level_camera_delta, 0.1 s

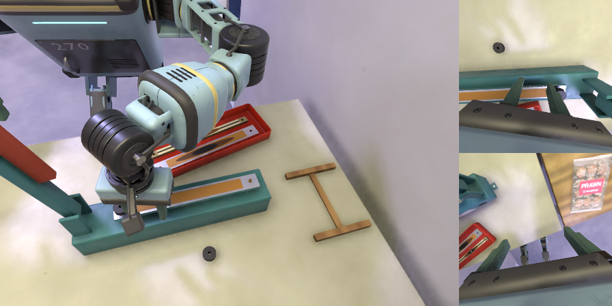R -457 394 374, 0 100 0, -100 0 -8, 110. L -133 514 246, 1 100 0, -100 1 1, 46. Base. Camera 636, 3 79 61, 100 -4 0

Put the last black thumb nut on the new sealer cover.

R500500500 L549501482501519499500 B500500500
